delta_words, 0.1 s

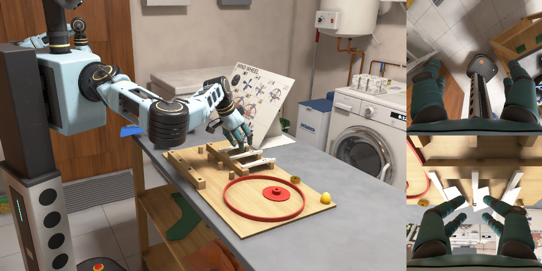R 131 460 1078, 40 90 18, -45 2 89, 29, tips 19 -23 131, 19 23 131, -19 23 131, -19 -23 131. L -552 337 1595, 0 100 0, 99 0 -12, 112, tips 19 66 131, 19 -66 131, -19 -66 131, -19 66 131. Base. Camera 553, 0 37 93, 100 0 0

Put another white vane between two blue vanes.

R left 2 down 1 open 1t500500500i500500500m500500500 L right 0 B500500500
